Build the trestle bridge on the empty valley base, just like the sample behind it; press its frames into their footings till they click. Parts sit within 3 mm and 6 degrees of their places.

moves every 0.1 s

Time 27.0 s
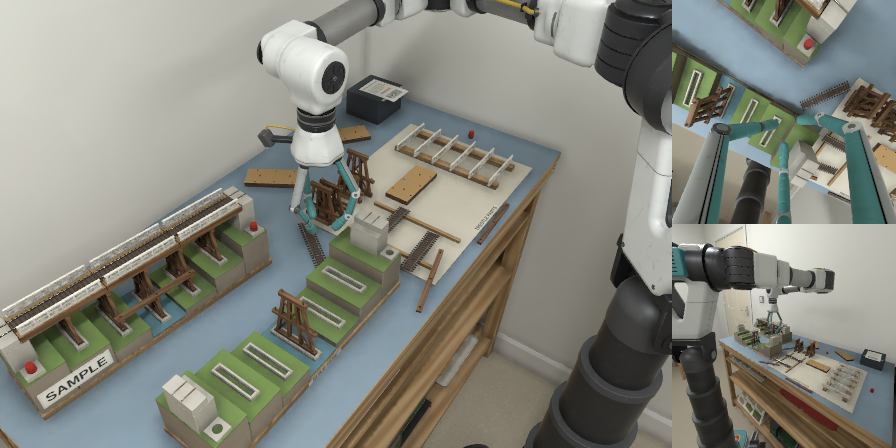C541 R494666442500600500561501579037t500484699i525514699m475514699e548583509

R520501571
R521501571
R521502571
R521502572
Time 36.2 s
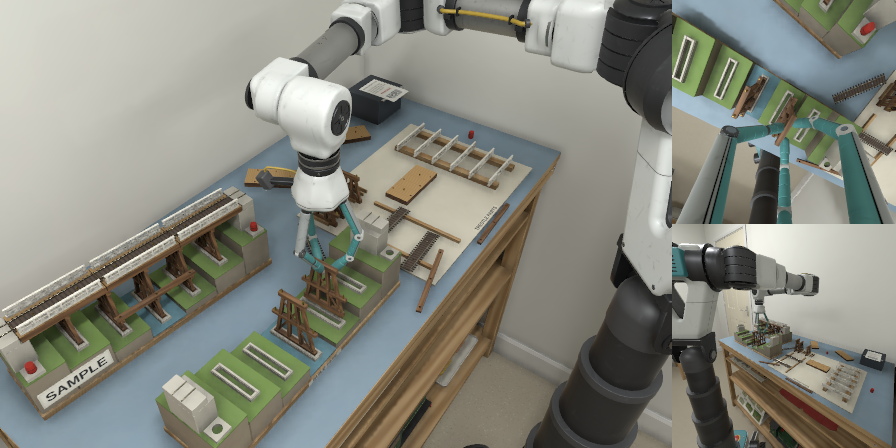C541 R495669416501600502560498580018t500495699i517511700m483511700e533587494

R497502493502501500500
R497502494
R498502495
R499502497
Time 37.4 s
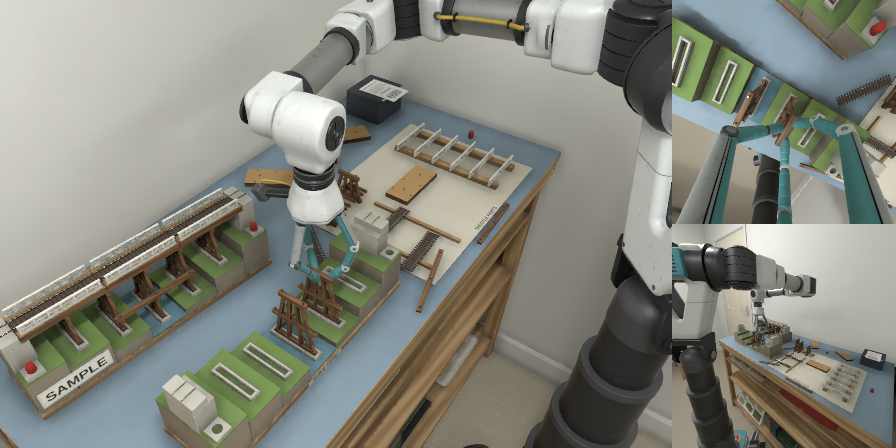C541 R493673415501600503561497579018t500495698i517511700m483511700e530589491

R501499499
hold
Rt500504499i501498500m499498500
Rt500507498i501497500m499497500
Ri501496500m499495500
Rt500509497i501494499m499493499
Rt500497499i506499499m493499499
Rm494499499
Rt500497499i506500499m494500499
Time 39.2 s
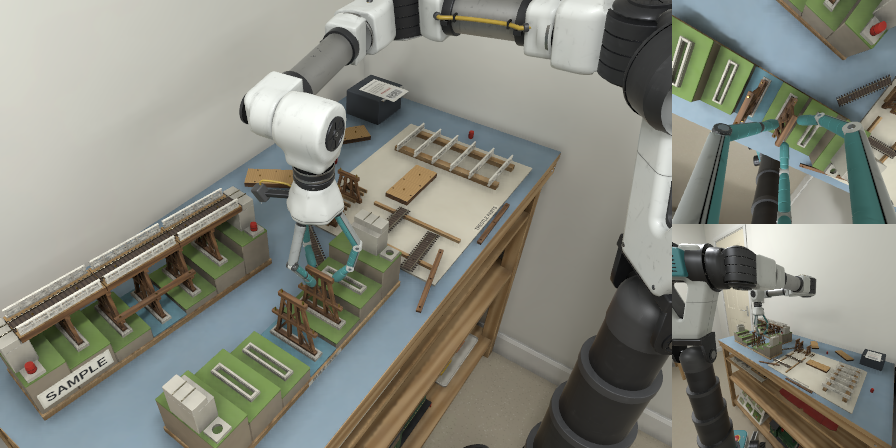C541 R493673415501600503561497579037t500484700i525515700m475515700e530589491

R502484501
R501478509
R501478520
R501484535
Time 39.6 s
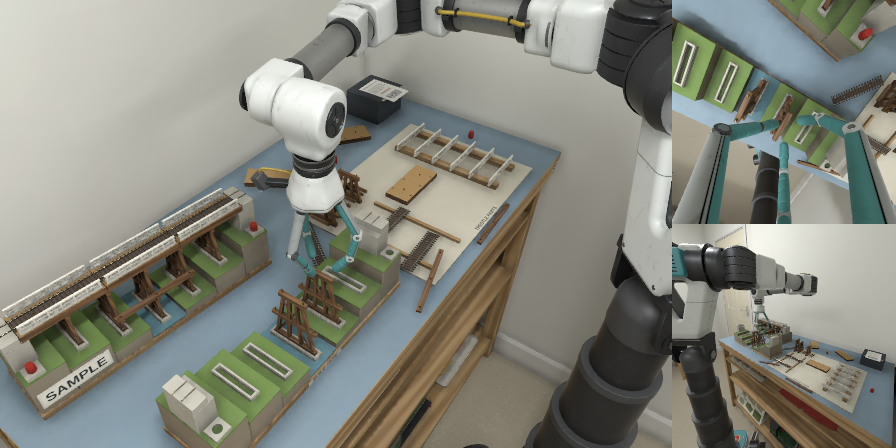C541 R493667417501600503561497579037t500484700i525515700m475514700e532586494

R501492548
R501499559499500500500
R501503565
R501505568
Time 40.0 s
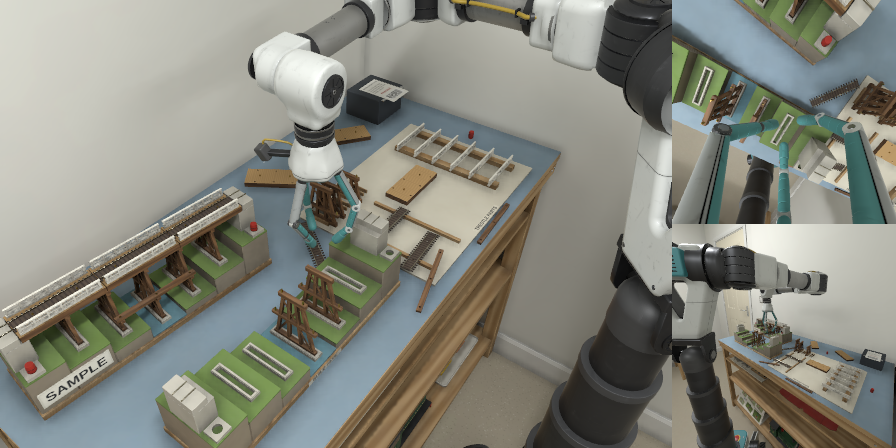C541 R493666434501600502561498579037t500484700i525515700m475514700e543585505

R501506569499500501500
R501506569
R501506569
R501506569
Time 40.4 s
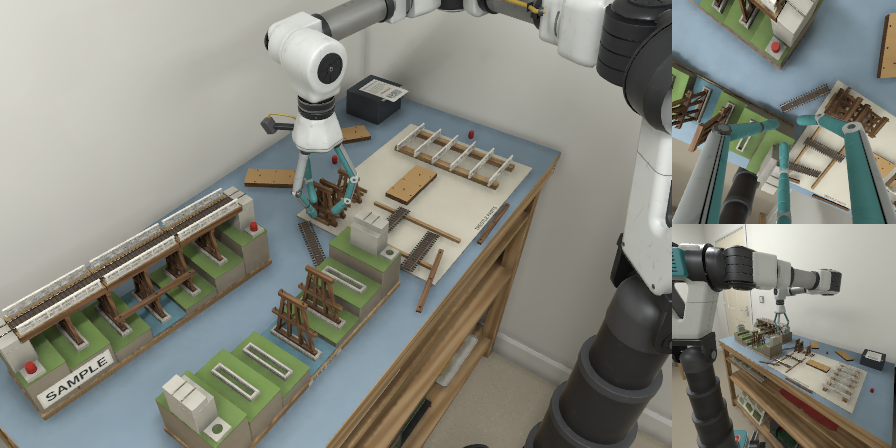C541 R493668456500600501561499579037t500484700i525515700m475514700e558585515

R501506568499500500500
R501506563
R501506556
R501507547
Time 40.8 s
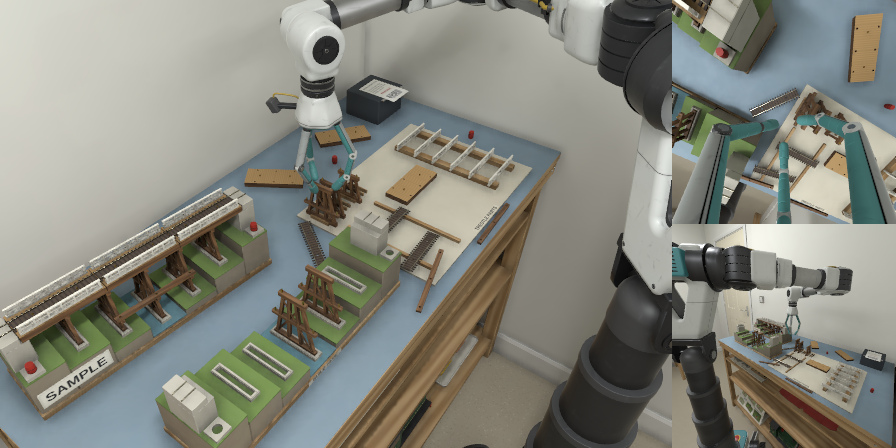C541 R494671477500600500561500579037t500484700i525515700m475514700e570584520

R500508537
R501509524
R501510513
R501507505
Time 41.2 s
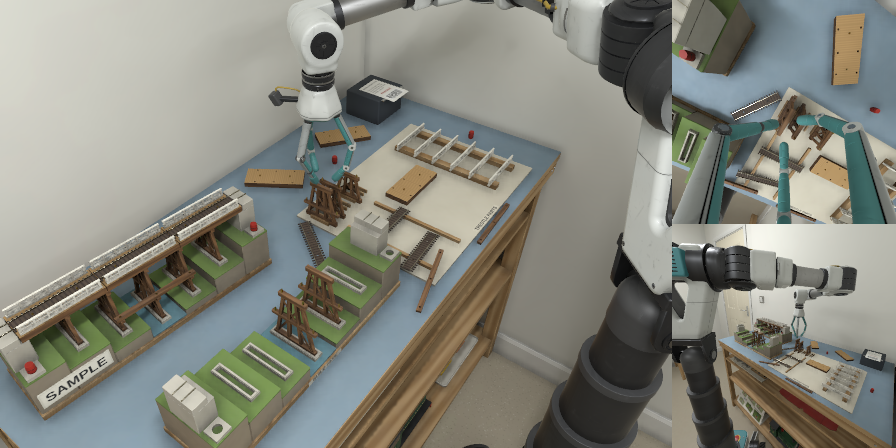C541 R493674487500600500561500579037t500484700i525515700m475514700e573584521

R501504501
R501501499
hold
hold
hold
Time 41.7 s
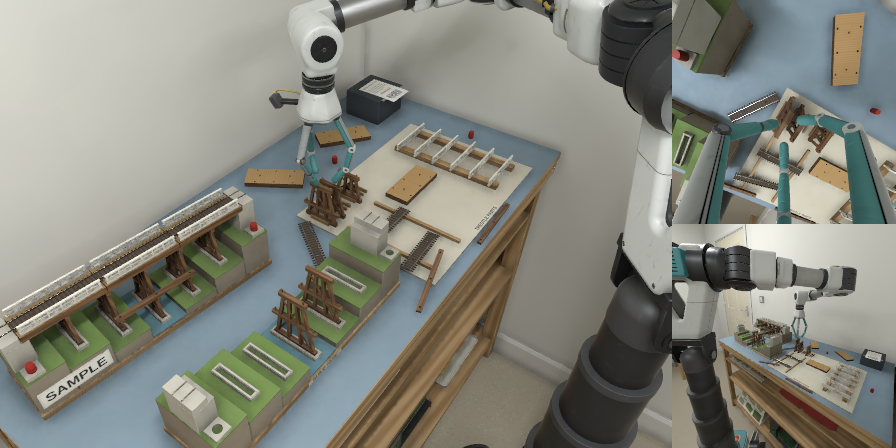C541 R493676487500600500561500579037t500484700i525515700m475514700e573584521

R501501498500499501500
R502503497500498501500
R502505497
R502506498
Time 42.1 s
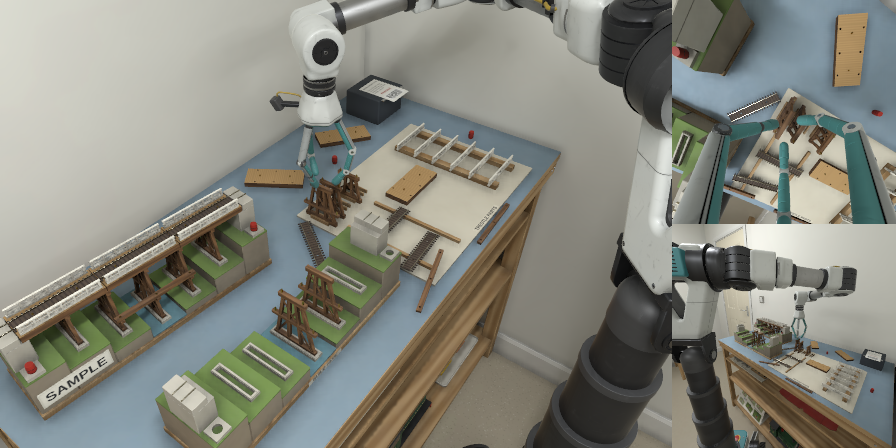C541 R493677487499600500560500580037t500484700i525515700m475514700e574584521

R501507498
R501507499e496498499
R501506499e497498499
R501506499500500500500
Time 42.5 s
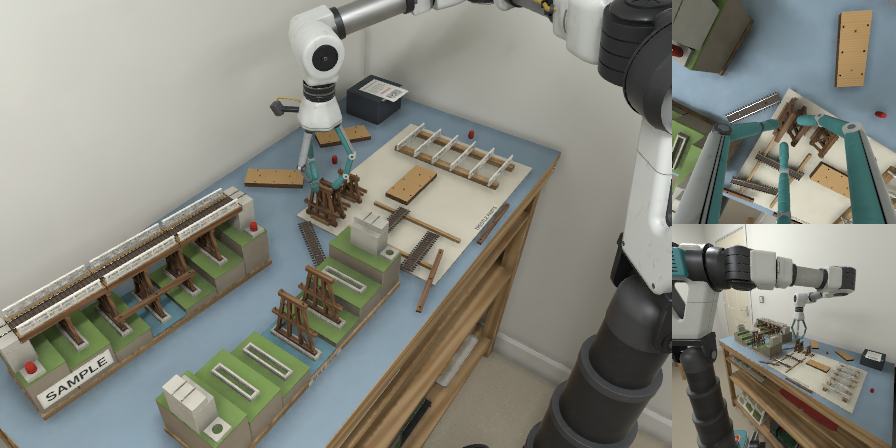C541 R493679487500600500560500580037t500484700i525515700m475514700e573584521

R501506499
R501505499
hold
hold
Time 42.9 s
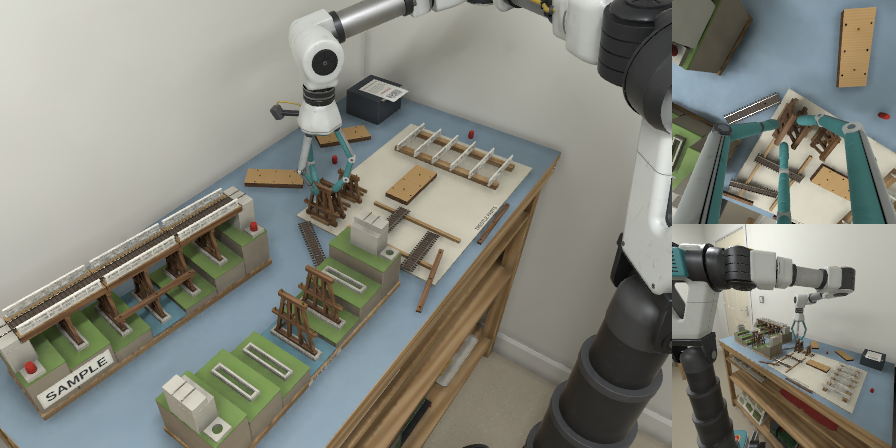C541 R493681487500600500559500580037t500484700i525515700m475514700e572584521

hold
Rt500503500i498498500m502499500
Rt500506499i495496500m505497500
Rt500506499m505497500
Rt500507499i495497500m505497500
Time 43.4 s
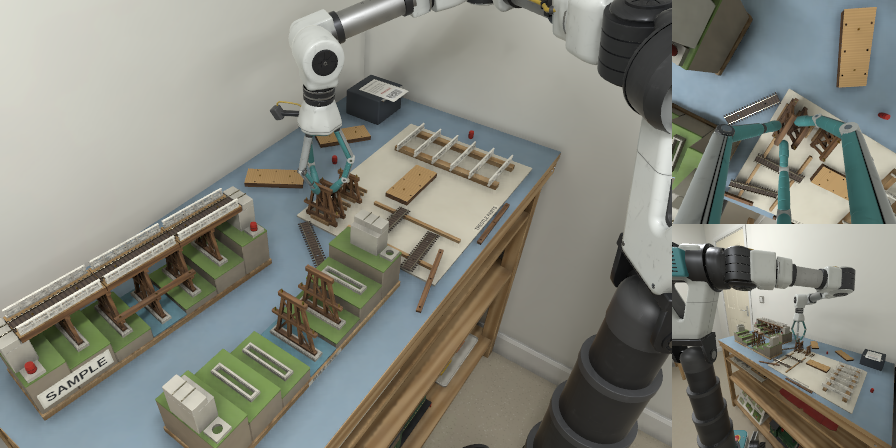C541 R493681487500600500559500580027t500490699i521512700m479512700e572584521

Rt500506499i496498500m504498500
Rt500506499
Rt500507499i497498500m503498500
Rt500507498i497496499m503496499
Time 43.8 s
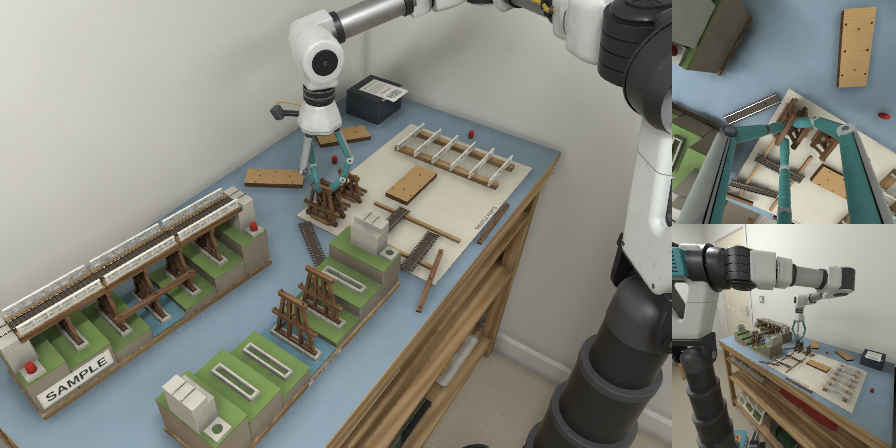C541 R493681487500600500559500580020t500494699i518512700m482512700e572584521

Rt500508497i496494499m504494499
Rt500510496i496493498m504492498
Ri495491498m504491498
Ri496490497m504490497
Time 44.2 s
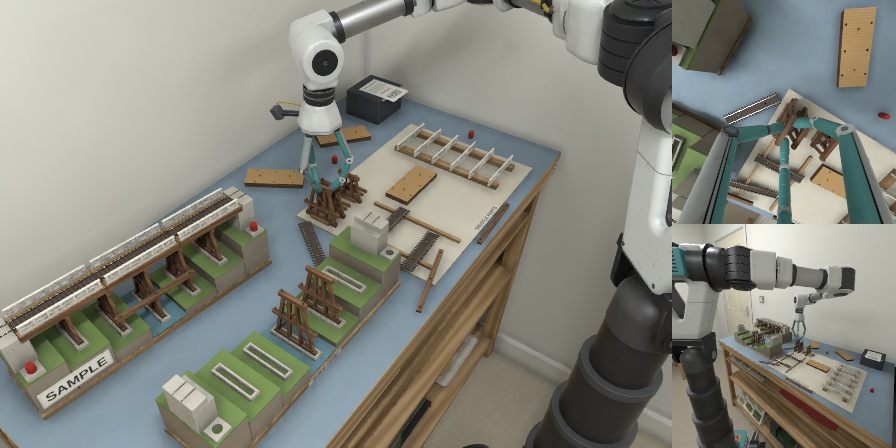C541 R493681487500600500560500580018t500495699i517511700m483511700e572584521

hold
hold
R502493499
R501486498
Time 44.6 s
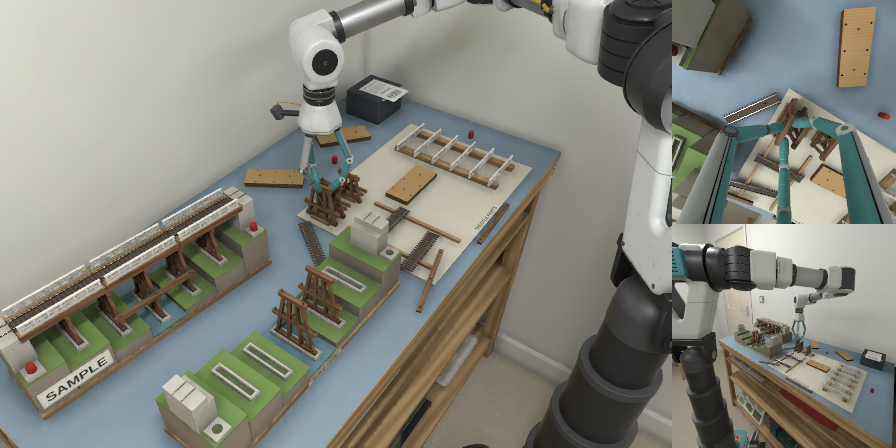C541 R493681487500600500559500580018t500494699i517510699m483510699e572584521

R501477494
R499470488
R497466475
R495464463
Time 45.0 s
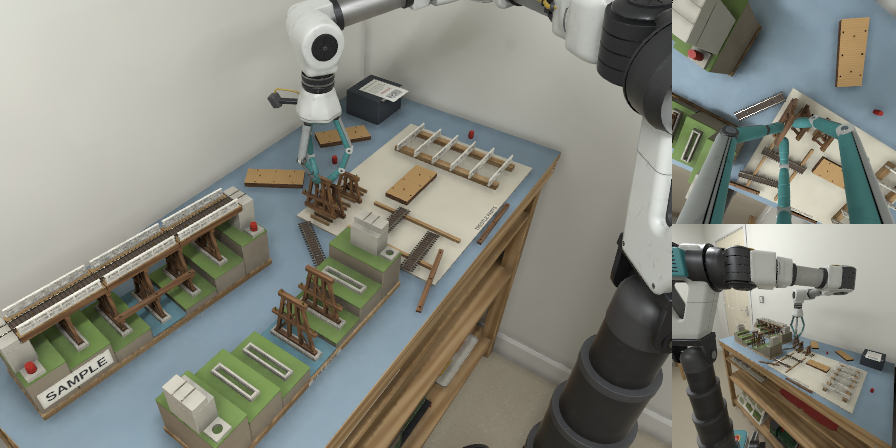C541 R493672483499600500560500580018t500494699i517510699m483510699e572583521

R492463449
R490463440
R490464435
R490464433
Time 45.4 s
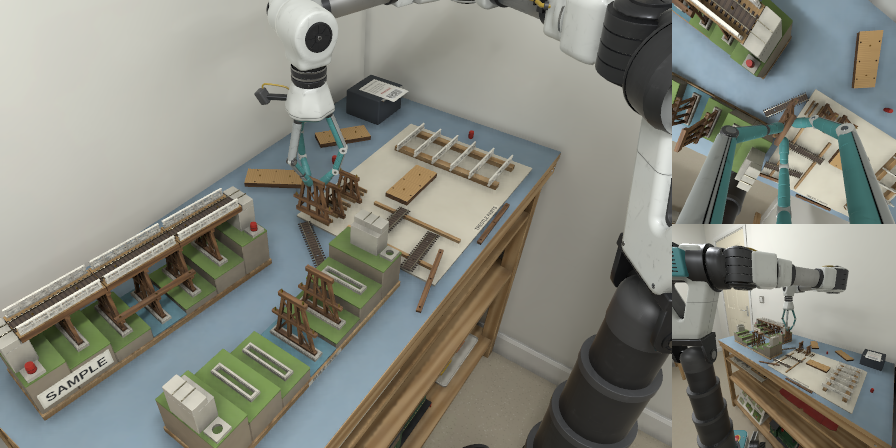C541 R489661464499600500559500580018t500494699i517510699m483510699e563582517

R490464433e457492476
R490463432
R490464432
R490465432
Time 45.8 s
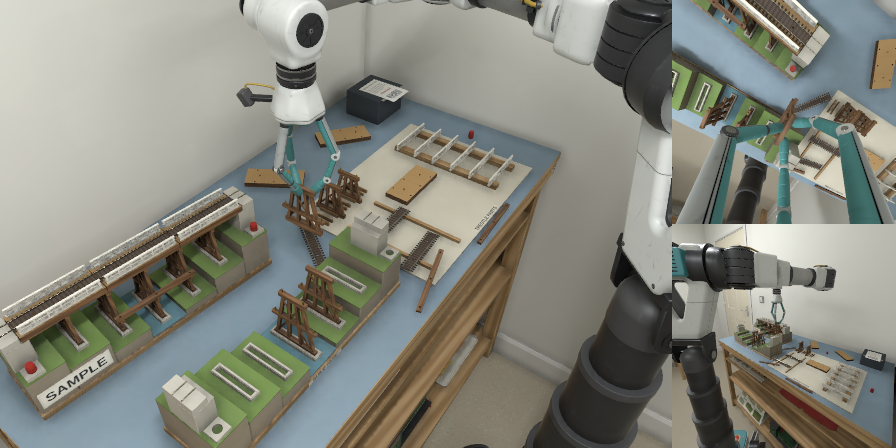C541 R485650443500600500559500580018t500494699i517510699m483510699e548580509

R489467431
R489471430
R489476428500501500500
R489482426
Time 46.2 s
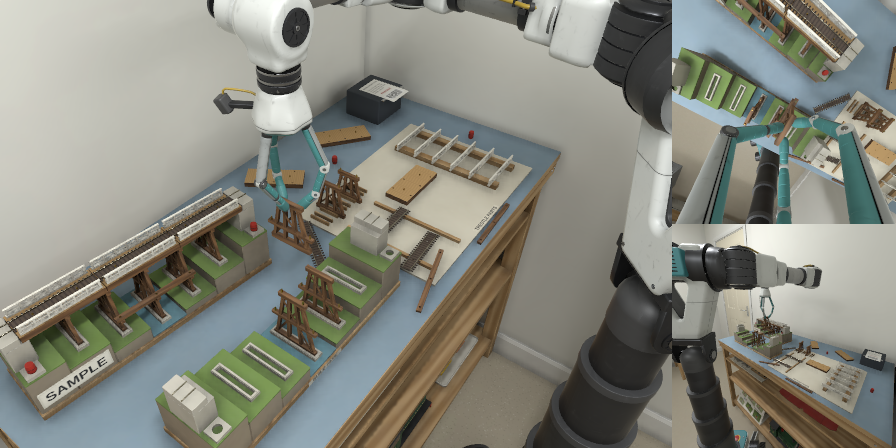C541 R481641421500600500560500580018t500494699i517510699m483510699e533577496

R489488426e461493449
R489497427e464497447
R491518438e472504456
R494539450e480517465
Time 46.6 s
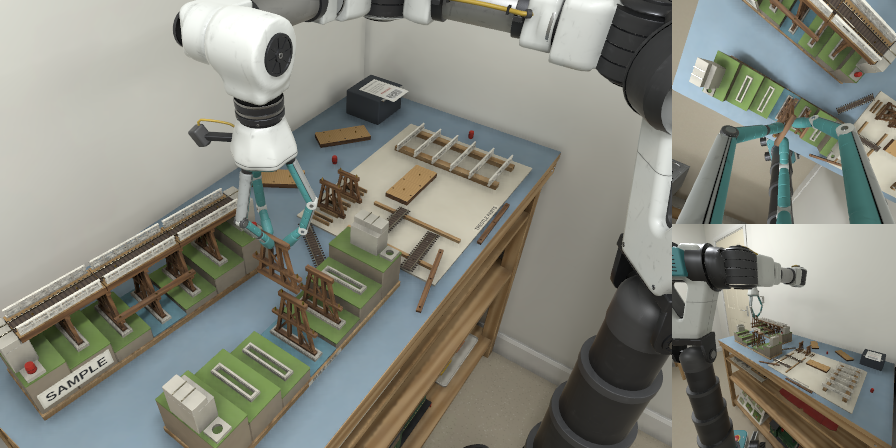C541 R477642400500600501560499580018t500494699i517510699m483510699e521575478

R496553465
R498556475
R499551484
R500543490
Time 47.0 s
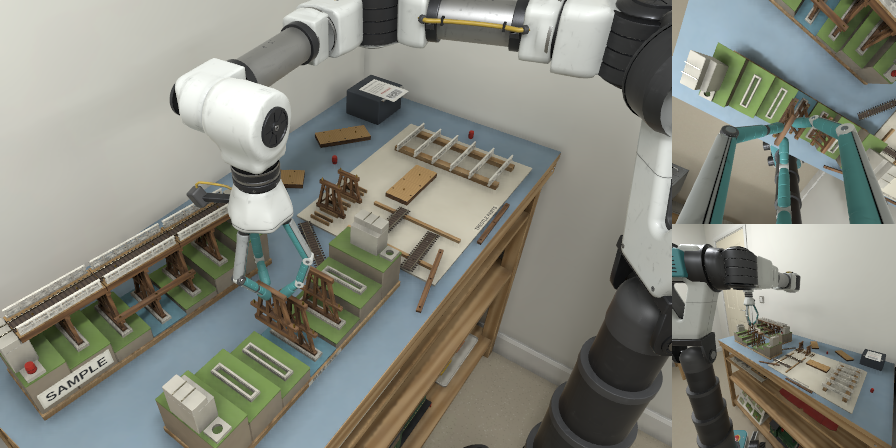C541 R476660392500600501560499580018t500494699i517510699m483510699e517583471

R501533495
R501523497
R501513499
hold
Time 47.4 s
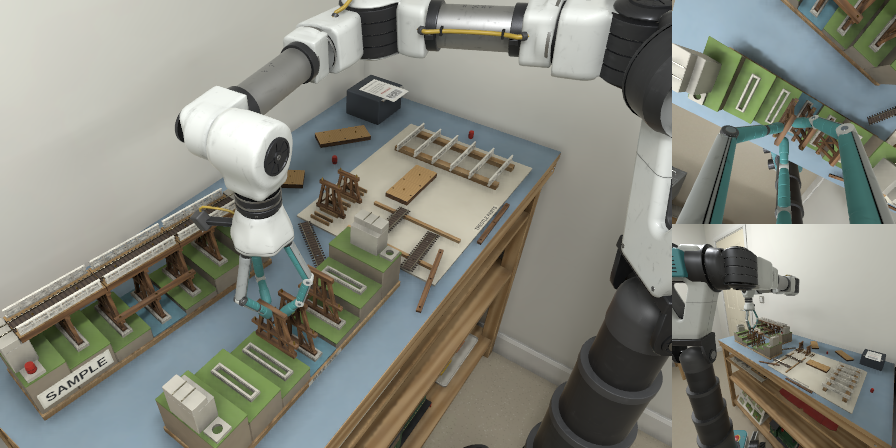C541 R476667391500600500560500580018t500494699i517510699m483510699e517588470

R501502499
hold
hold
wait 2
R500499497
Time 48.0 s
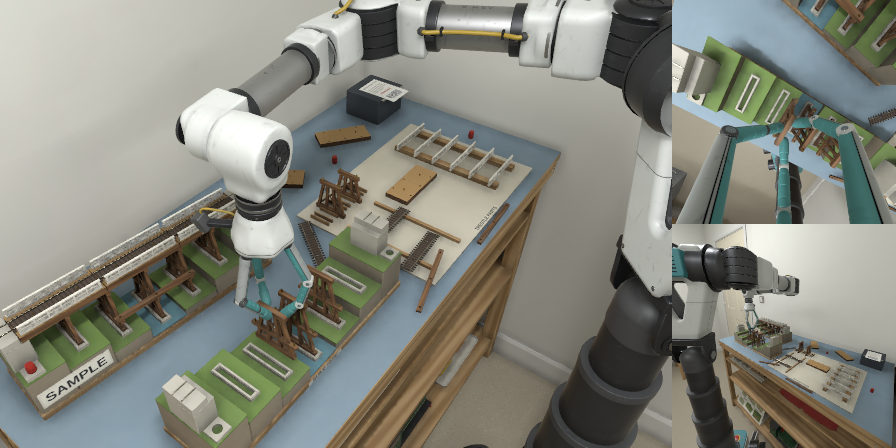C541 R476668391500600500560500580018t500494699i517510699m483510699e517588470

R499500495
R498501494
R497501494
R497502494
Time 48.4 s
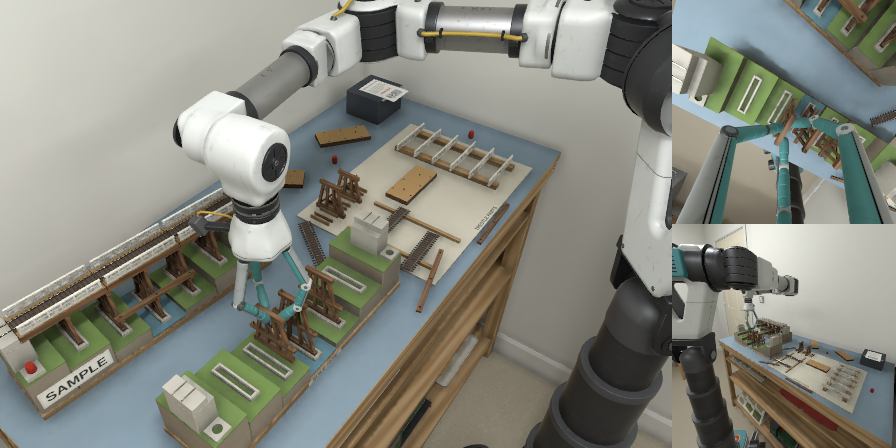C541 R475668390500600500560500580018t500494699i517510699m483510699e516588468

R496501493499500501500
R497502493
R497501493
R497502493
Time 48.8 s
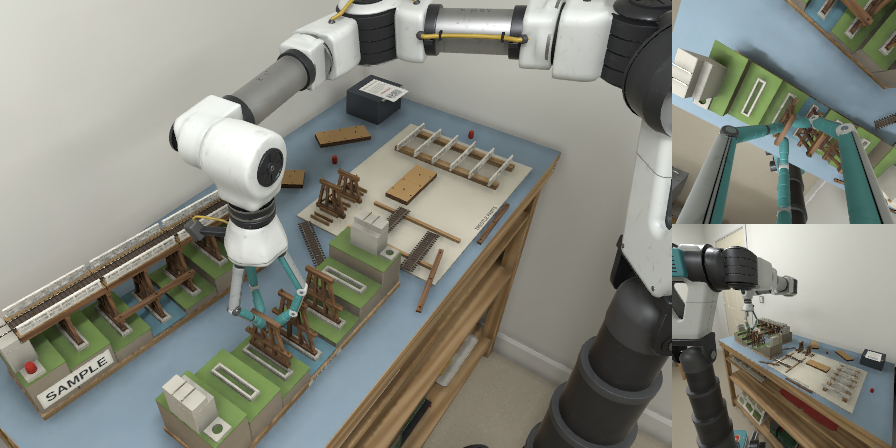C541 R474669388499600499560501580018t500494699i517510699m483510699e516589467

R498502495
R499502497
R500502498
R501503499
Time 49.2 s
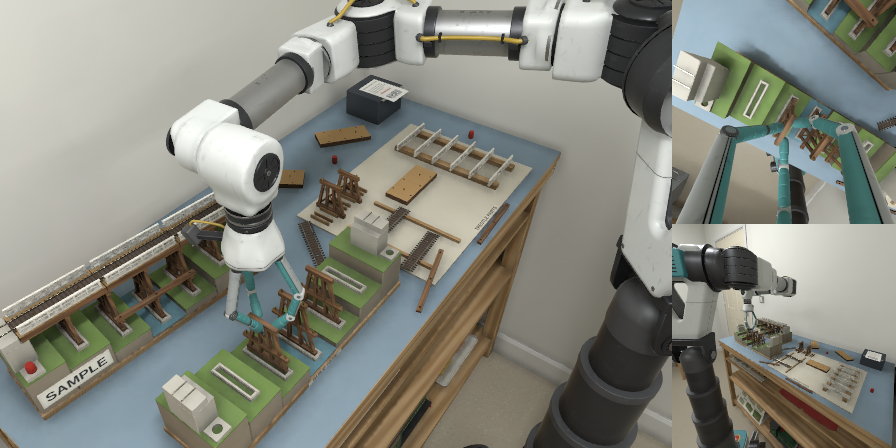C541 R473670387499600499560501580018t500494699i517510699m483510699e515589465

R501504499
R501505499
R501506499
R502506499
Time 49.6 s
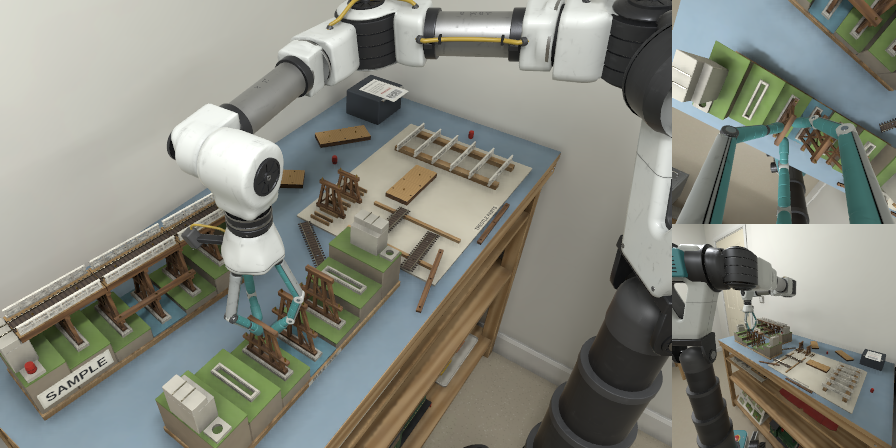C541 R473672387499600499560501580018t500494699i517510699m483510699e515590465

hold
R501502499
hold
R501499499
hold
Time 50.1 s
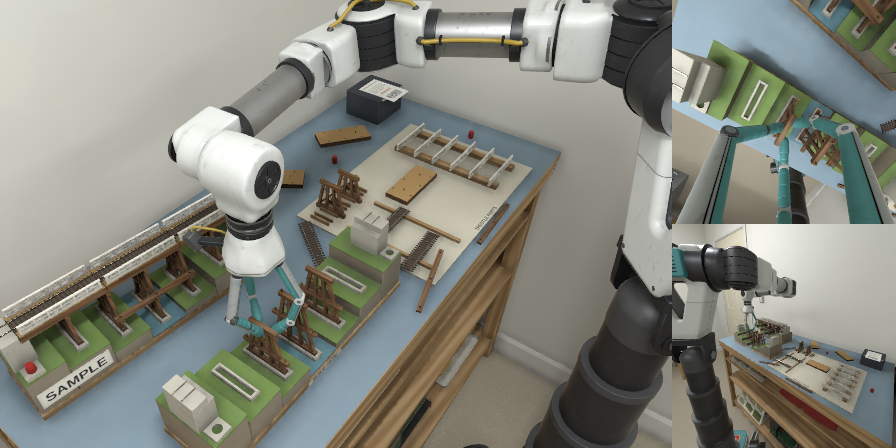C541 R473673387499600499560501580018t500494699i517510699m483510699e515591465

hold
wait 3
Rt500496500i505503500m495503500
Rt500497499i504502499m496502499
Rt500497499
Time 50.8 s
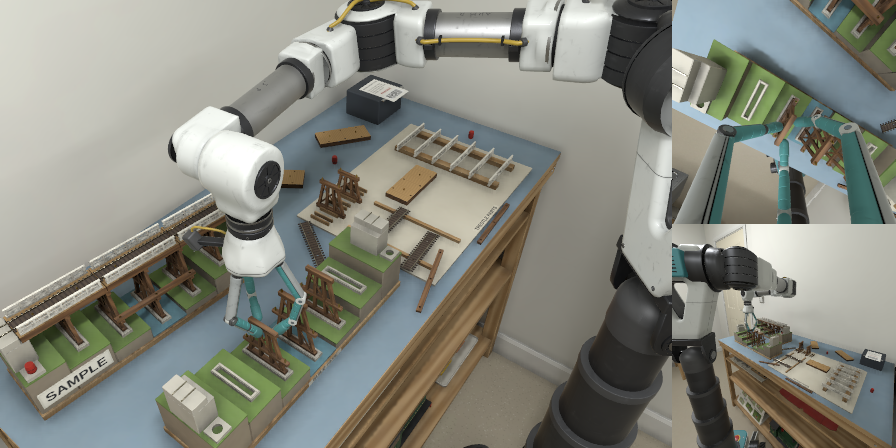C541 R473673387499600499560501580025t500491698i520512699m480512698e515591465

Rt500496500i505502500m495502500
Rt500493501i505503500m495503500
Rt500493502i504502501m496502501
Rt500496501
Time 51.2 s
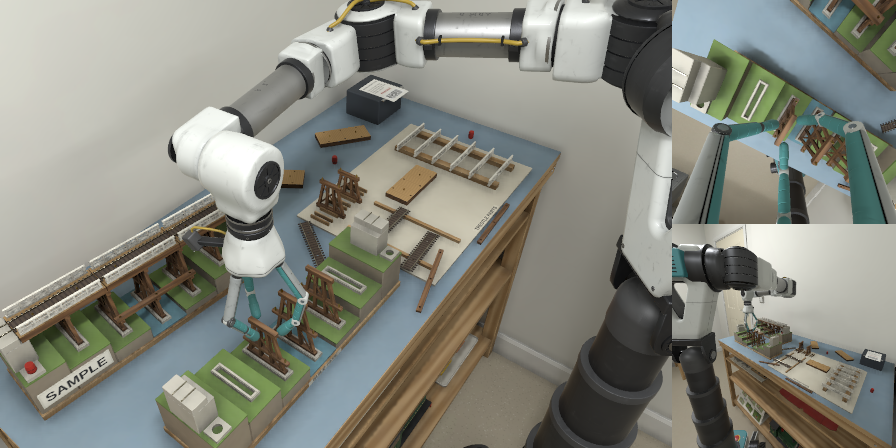C541 R473673387499600499560501580037t500484700i525515699m475515699e515591465

Ri500500501m500500501
Rt500501500
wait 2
R501491499
R502483500
R504477509
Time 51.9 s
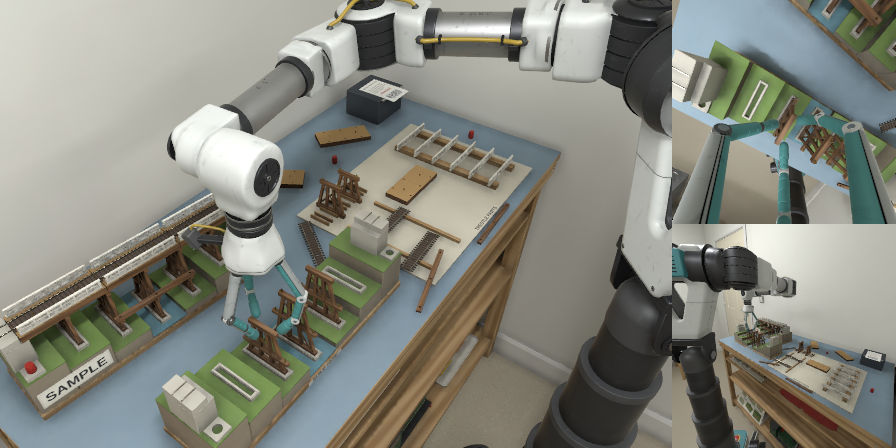C541 R472671387499600499560501580036t500485700i525514700m475514699e515590465

R507476520
R510481536
R513486549
R515493560
